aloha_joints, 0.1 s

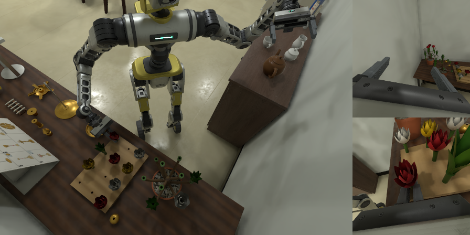R joints -34 31 16 105 -90 48 -74, 331 -305 43, 62 55 -56, 67 -75 0, 10. L joints -16 57 81 122 111 -74 148, 319 421 559, 91 -41 -10, -42 -83 -36, 110. Torso joints 463. Base. Camera 733 -157 918, -45 20 -87, 26 96 8
[-0.280, 1.002, 1.412, 2.124, 1.930, -1.296, 2.588, 1.00, -0.587, 0.543, 0.284, 1.839, -1.571, 0.842, -1.297, 0.09, 0.463, 0.000, 0.000, 0.000]

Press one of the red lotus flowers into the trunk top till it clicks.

[-0.280, 1.007, 1.413, 2.122, 1.931, -1.296, 2.590, 1.00, -0.610, 0.569, 0.320, 1.943, -1.615, 0.857, -1.174, 0.06, 0.461, 0.000, 0.000, 0.000]
